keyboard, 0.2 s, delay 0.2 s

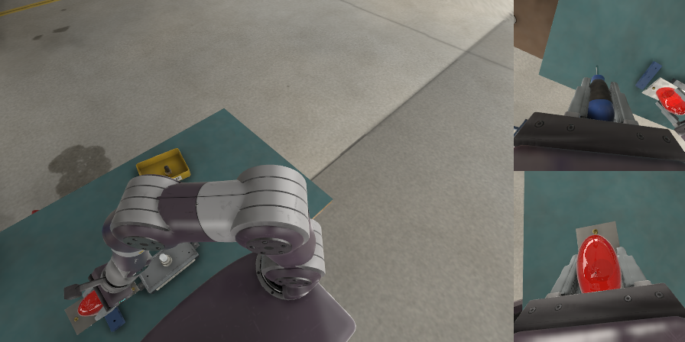R -410 722 97, -62 73 -29, -63 -23 74, 55. L -582 603 -74, -2 100 5, 52 -3 85, 30. Base. Camera 859, 0 82 58, 100 0 0

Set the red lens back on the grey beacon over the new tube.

R> d33 w33 x10 L> x9
